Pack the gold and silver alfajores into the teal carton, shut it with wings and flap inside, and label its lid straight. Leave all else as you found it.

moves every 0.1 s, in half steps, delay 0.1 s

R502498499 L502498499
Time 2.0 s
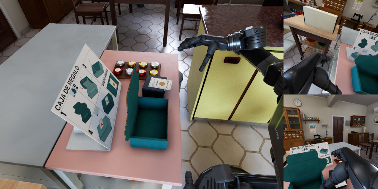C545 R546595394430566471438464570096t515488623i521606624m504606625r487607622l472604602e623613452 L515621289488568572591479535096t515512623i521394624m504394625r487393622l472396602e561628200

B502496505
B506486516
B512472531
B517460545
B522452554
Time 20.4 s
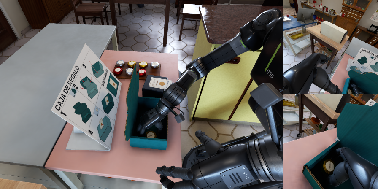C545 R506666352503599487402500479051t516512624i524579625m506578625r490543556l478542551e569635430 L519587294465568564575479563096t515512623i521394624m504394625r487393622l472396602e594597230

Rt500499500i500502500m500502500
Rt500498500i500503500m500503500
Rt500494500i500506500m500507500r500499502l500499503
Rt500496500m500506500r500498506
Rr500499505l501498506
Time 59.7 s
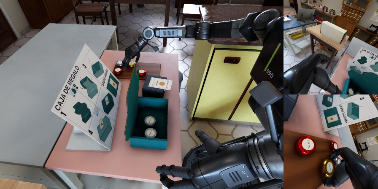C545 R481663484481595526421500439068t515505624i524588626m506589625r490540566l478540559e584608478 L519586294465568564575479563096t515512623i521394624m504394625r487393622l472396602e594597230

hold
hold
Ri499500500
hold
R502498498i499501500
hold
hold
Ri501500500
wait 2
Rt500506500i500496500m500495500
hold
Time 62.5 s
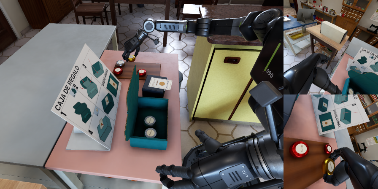C545 R481649483480595526421500439049t516515624i523579625m507578625r490540561l479540555e585603481 L519586294465568564575479563096t515512623i521394624m504394625r487393622l472396602e594597230

R531456451500506500500r500501497l500501498
R542476435500508500500
R552488421500510500500
R557496414500512500500r500501499l500501499
R558498411500512500500
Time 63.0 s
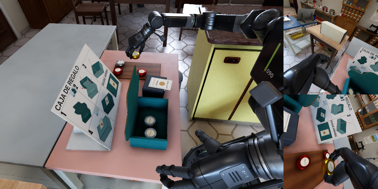C545 R490638470482594527417500444049t515515624i523579625m507578625r490541557l478541552e593598487 L519586294465568564575479563096t515512623i521394624m504394625r487393622l472396602e594597230

R556498410498512498500
R555498408498512498500r499501499
R557498403500514500500
R554498402500514500500
R546498401500514500500
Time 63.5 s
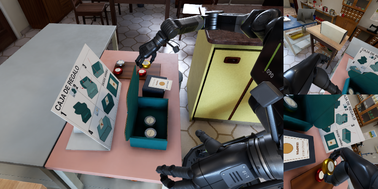C545 R505638446485594529411500454049t515515624i523579625m507578625r490542556l478542551e597599488 L519586294465568564575479563096t515512623i521394624m504394625r487393622l472396602e594597230

R534498404500512498500
R526498403500512498500
R514498406500512498500
R504498407500512500500
R498498405500512500500
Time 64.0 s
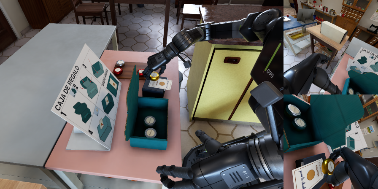C545 R513638420489595531406500465049t515515624i523579625m507578625r490542556l478542551e585611477 L519586294465568564575479563096t515512623i521394624m504394625r487393622l472396602e594597230

R489498400500514500500
R485502401500514500500e428526404
R483506401500512500500e437518406
R483516414500508500500
R486532429500504500500
